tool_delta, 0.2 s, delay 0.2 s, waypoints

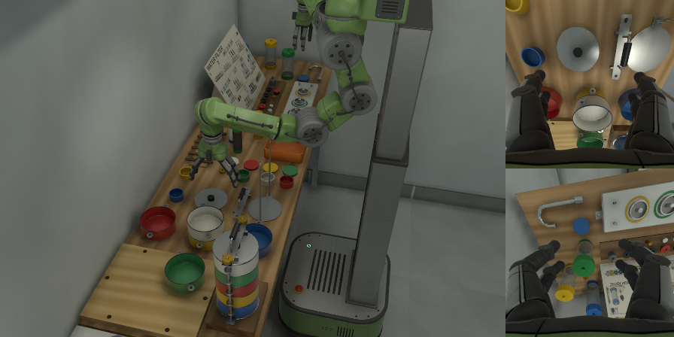R 217 1026 2147, 0 100 -1, -36 -1 -93, 86, tips 18 -52 147, 18 51 147, -18 51 147, -18 -51 147. L -131 1081 1279, 0 100 -1, 97 0 -25, 126, tips 19 74 147, 18 -74 147, -18 -74 147, -18 74 147. Base. Camera 1224, 0 63 77, 100 1 0

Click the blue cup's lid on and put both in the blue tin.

R505486500502500501501t500500500i500501500m500501500r500500500 L500500500501501499500t500500500i500501500m500500500r500500500 B501500500
